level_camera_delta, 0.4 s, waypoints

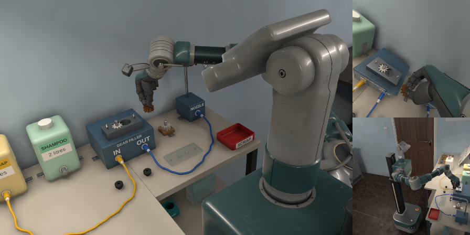R -130 495 881, 0 100 1, -55 -1 84, 4, tips 15 37 124, 24 55 125, 6 57 125, -10 42 57, -22 42 51. Base. Camera 1491, -4 54 84, 100 7 0

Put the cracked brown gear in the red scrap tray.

R596533504499500500496t500507498i500498499m500495498r500500499l501500500 B500500500
